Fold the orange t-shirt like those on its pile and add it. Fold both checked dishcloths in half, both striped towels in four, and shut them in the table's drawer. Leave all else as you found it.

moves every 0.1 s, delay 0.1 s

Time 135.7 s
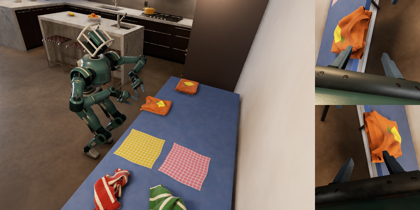C534 R480718573582554522558422476075e391680500 L492718604542554427442578524076e486683717

R509505497499500497508 L509505496498501498507
R510505497499500497500 L510504496499500497500
R510504497499500497504 L509505496499500497504
R509505496499500497500 L509505496499500497500
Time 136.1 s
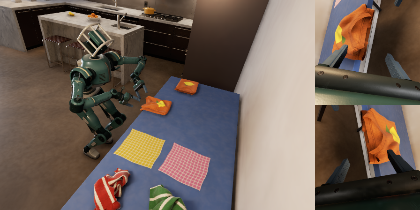C534 R484720572584550523555419478092e391682500 L497720602543550425446581523092e486685717

R509505497499500496504 L509504496499500496504
R510504497499500496500 L510504496499500496500
R511503498498500497500 L509504495498500497500
R511503499498499496500e501519503 L508503493498500496500e496524497
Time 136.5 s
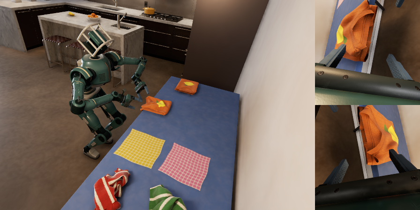C534 R488722570586546522550416479100e393685501 L501722600546546424450584521100e486688716

R511503498498499495500e494537505 L509502493498500495500e488544498
R511503497498500495500e491544509 L510502494498500495500e483552497
R512503497498500495500e492544512 L511503495498500495500e479551495
R512503497498500494500e492543515 L511503494498500494500e478549491
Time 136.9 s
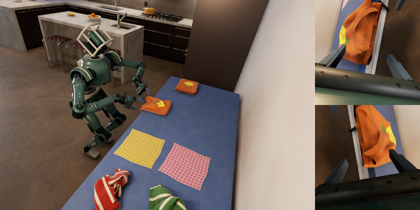C534 R493723570589541521545412482100e391698503 L505723597548541422456588519100e482704715

R512502497498500494500e492542518 L512502494498500494500e476546488
R512501497498500494500e494538520 L511501494498500494500e477540485
R511502497498501495500e496532519 L511502495498499495500e479533485
R507501498e498519513 L507501497e486520490
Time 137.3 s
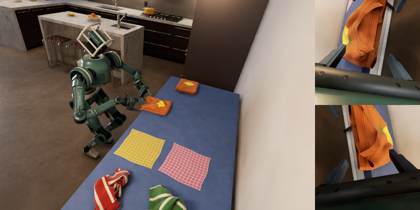C534 R499724568592534520537408485100e389716511 L510724594551534421463592516100e472723710

Re499507505 Le494507497
hold
hold
hold
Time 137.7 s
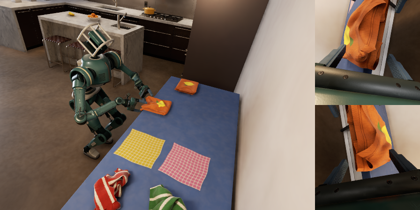C534 R500724567593532519535407485100e388721514 L511724594553532421465593514100e468728708

R500500500
R500500500500500500487 L500500500500500500487
R500499500 L500499500
R501498500500500500479 L501498500500500500477
L501498500
R500499500500500500484 L501499500500500500483
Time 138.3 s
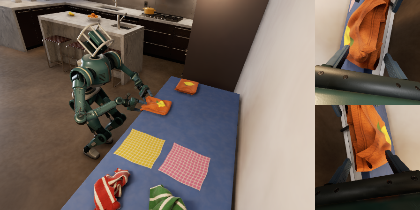C534 R501723567593532519535407485079e388721514 L511724594553532421465593514080e468728708

R500498499 L500498500
R501498499500500500483 L500498500500500500490
R501498500 L501498499500500500490
R501498500500500500486 L501498499500500500490
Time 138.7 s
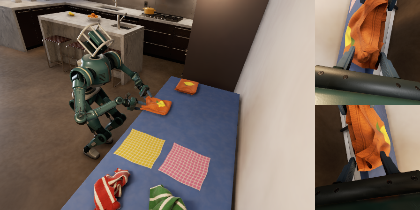C534 R501723567593532519535407485054e389720514 L512723594552532421465593514056e469728707

R501498500 L501498499500500500490
R502498499500500500490 L502498500500500500490
R502498499500500501500 L502498500500500501490
R502498499500500501490 L502498500500500501490
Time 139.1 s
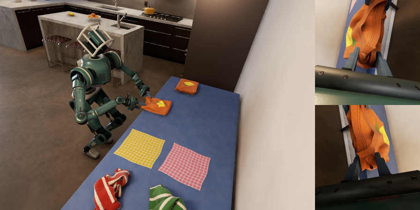C534 R501722567593532519535407486032e389720514 L512722593552532421465593514036e469727707

R502498499500500501490 L502498499501500501490
R502498499500500500490 L502498499501500501490
R502498499500500500500 L502498499500500500490
R502499500501500501493 L502500500500500500492
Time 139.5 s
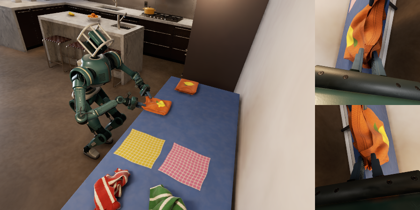C534 R502721567592533519536408486014e390719513 L513721593552534421464592515017e471726706

R502499500 L502500500500500501500
R502499499500500500495 L502500500500500501495
R502499499500500500495 L502500500501500501495
R502499499500500500495
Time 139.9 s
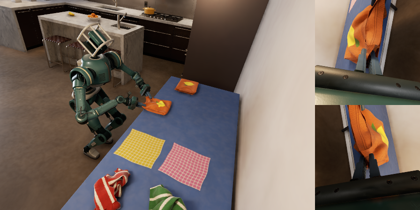C534 R502721567592534520537408485009e391718513 L513720593551534421463592515007e471726706

hold
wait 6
R502498499 L500500500
R502493499501501500500 L500495500500500501500
R501486499501501501500 L500488500
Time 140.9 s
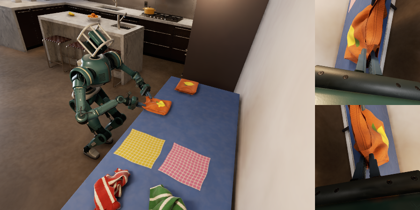C534 R502721567592535520538409485009e391718513 L514720593551535421462591516007e472726706

R499481500501500503500 L500481501501500502500
R500477500501500504500 L500476501502500504500
R502473499502500505500 L503471500502500505500
R505469498503500506500 L506469498502500506500
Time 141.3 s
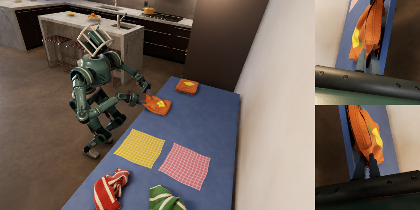C534 R503713566590538520541410483009e395714511 L514713593550538422459590517007e476722705

R509467496503500507500 L509468497503500508500
R511467495503500508500 L511467496503500508500
R510467495503500508500 L511466496503500507500
R508467496503500508500 L509467497503500507500
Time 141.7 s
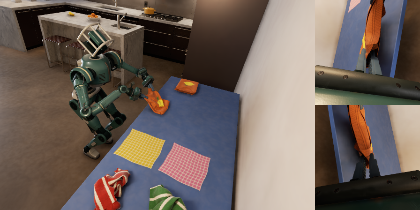C534 R506699565586546522550416480009e404704510 L517699592545546424450584521007e484712698

R505466498503500507500 L505467499503500507500
R503466499503500507500 L503466500502499507500
R501466499503501507500 L502465500502499507500
R501465499503501507500 L501466500503500507500
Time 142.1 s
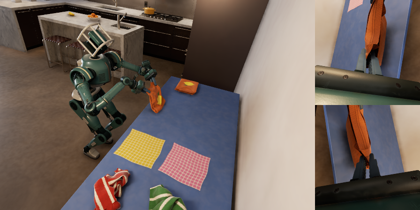C534 R508684564580554524559423476009e413694511 L520684591540554426441577524007e491701690

R500466499503500506500 L501466500503500507500
R500467499503500506500 L500467500502500507500
R500470499502500506500 L500471501502500506500
R499474500502500505500 L500475501502500505500
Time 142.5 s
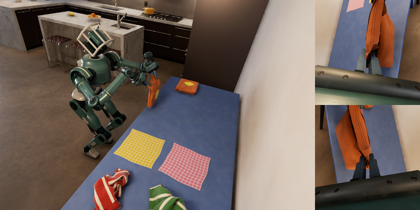C534 R509669563575561527566430472009e420683514 L520669591534561428433569528007e494688683

R499480500502500504500 L500480501502499504500
R500486499501500503500 L500485500
R500492500 L500492500500500501500
hold
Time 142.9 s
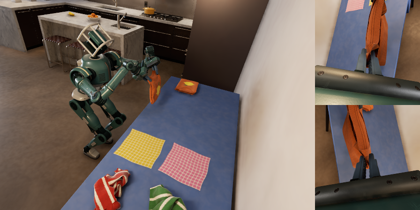C534 R508660563571565529571435471009e423676516 L520660591531565430430565529007e495680679

hold
hold
hold
hold
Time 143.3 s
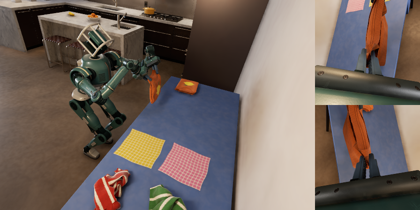C534 R508659563571565528571436471009e424675516 L520659591530565430429565529007e495680679

hold
hold
hold
hold
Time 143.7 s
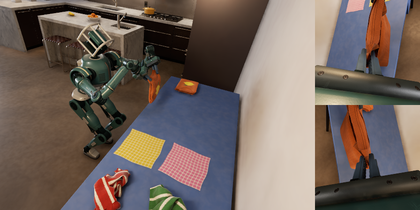C534 R508659563571565528571435471009e424675516 L520659591530565430429565529007e495680679

hold
hold
hold
hold
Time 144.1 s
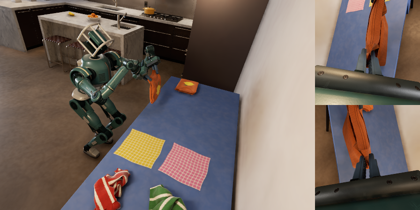C534 R508659563571565528571435471009e424675516 L520659591530565430429565529007e495680679

hold
hold
B504500504
B511500514
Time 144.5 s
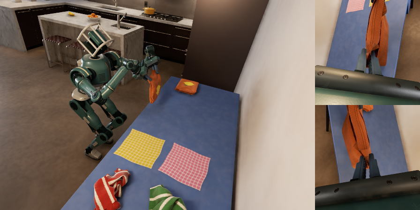C534 R508659563571565528571435471009e424675516 L520659591530565430429565529007e495680679

L502501500501500501500 B521500525
R502501500 B530501536
L501501500 B537502546
L500500501500500500500 B544502555
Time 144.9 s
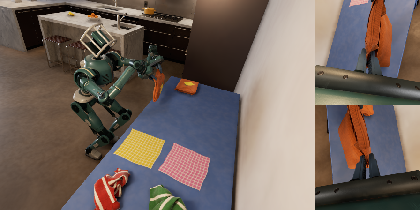C534 R520659569569565533573435476009e439675516 L530659597535565433427564524007e500679684

B550502562
B555503568
B558504573
B560504576
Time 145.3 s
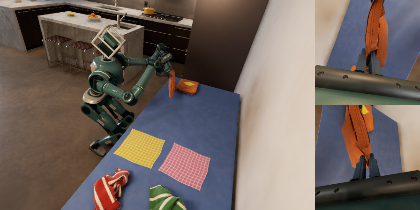C534 R551659589561565546576436490009e481675522 L555659619547565440424564510007e509679698

B561504576
B560504575
B559504574
B555503570
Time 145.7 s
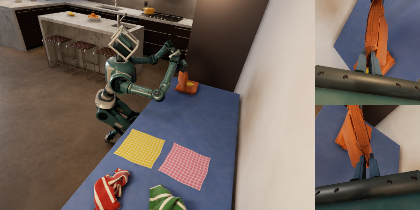C534 R583659622549565558576436508009e530675540 L579659651559565453424564493007e516679717

B551503564
R499499499500500500500 B545502556
B538502547
B530501539
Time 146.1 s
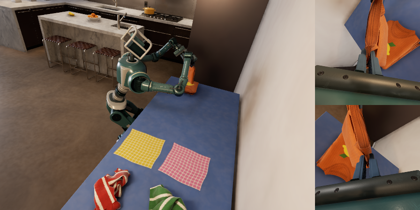C534 R603659655536565567573436523009e568675564 L594659683567565466427564477007e519679735

B522500529
B514500517
hold
hold
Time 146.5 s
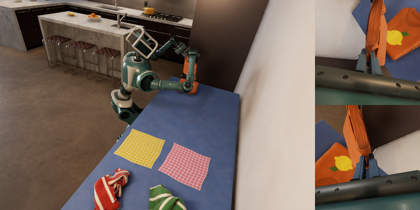C534 R610659671530565570571436530009e583675578 L598659699570565472429564471007e518679743

hold
hold
hold
hold
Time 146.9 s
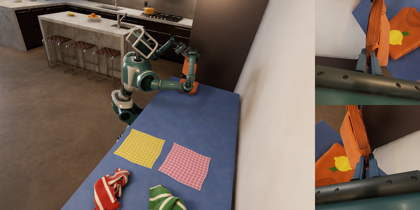C534 R609659671530565570571436529009e583675578 L598659699570565472429564471007e518679743

hold
L500500500
hold
hold
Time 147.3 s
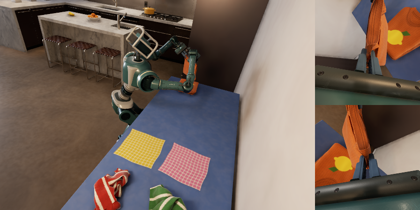C534 R610659671530565570571436529009e583675578 L598659699570565472429564471007e518679743

R501500500500498500500 L500500499500498500500
R503501501500496500500 L500501498500496500500
R504501501500495499500 L501501498500495499500
R504501502501494499500 L501501497501494499500
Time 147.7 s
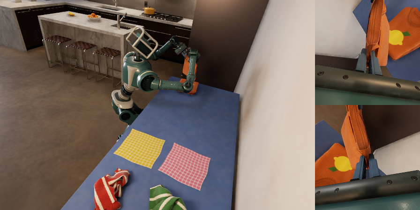C534 R610659671528565571570436531009e583676578 L598659698571565474430564469007e519679743

R505502502501493499500 L501502496501492500500
R507502502500491499500 L501501496500491500500
R507502503500490499500 L501502496500491499500
R507502503501490499500 L501502495501490499500
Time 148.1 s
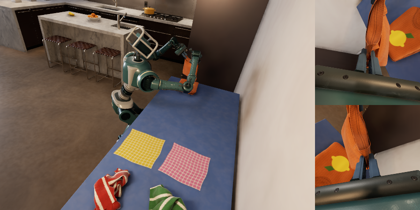C534 R613660672521564574565434538009e583677579 L599660697574565483434565462007e520678742

R507502502501490499500 L501502495501490499500
R508502502501490499500 L500502495501490499500
R507502503501490499500 L500502495501490499500
R507502502501490499500 L501502495501490499500
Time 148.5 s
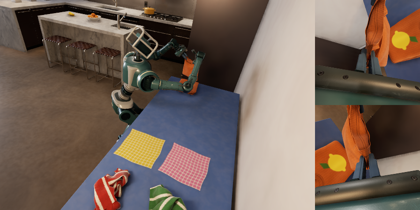C534 R616661673510562577558433546009e583677581 L599661694577564495442567454007e522677740

R507502502500490499500 L501502494501490499500
R508502502500490499500 L500502495501490499500
R507502502501490499500e500498506 L500502495500490499500e505492494
R507503502501490499500e499496511 L501502495500490499500e502487497
